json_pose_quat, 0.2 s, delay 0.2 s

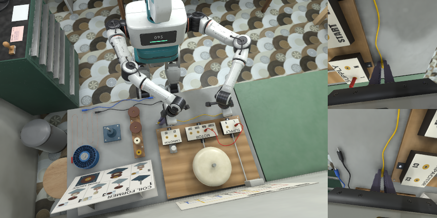R 559 -41 15, 1 -34 -94, 100 3 0, 10. L 548 367 15, -1 36 -93, -100 -3 0, 10. Base. Camera 915 -83 1135, -36 6 -93, 13 99 1
{"right": {"position": [0.559, -0.041, 0.015], "rotation": [0.123, 0.685, 0.708, -0.119], "gripper": 0.010}, "left": {"position": [0.548, 0.367, 0.015], "rotation": [0.127, -0.707, 0.684, 0.129], "gripper": 0.010}, "base": [0.000, 0.000, 0.000]}

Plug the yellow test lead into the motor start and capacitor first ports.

{"right": {"position": [0.561, -0.041, 0.046], "rotation": [0.087, 0.708, 0.698, -0.059], "gripper": 0.000}, "left": {"position": [0.549, 0.367, 0.045], "rotation": [0.103, -0.740, 0.661, 0.066], "gripper": 0.000}}
